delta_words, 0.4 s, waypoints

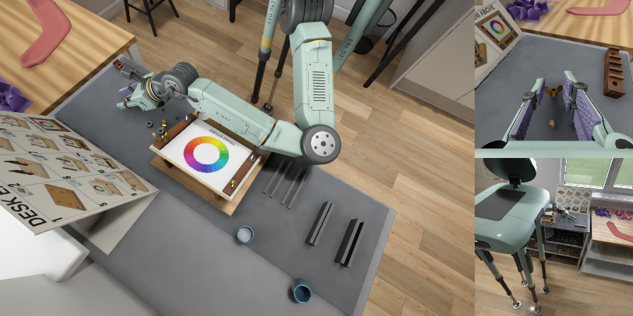R -311 554 411, -80 57 19, 24 1 97, 31. Base. Camera 1375, 4 92 38, 100 -5 0

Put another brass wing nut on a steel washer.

R down 8 near 1 tipaway 1 ccw 1 tipleft 1 close 1
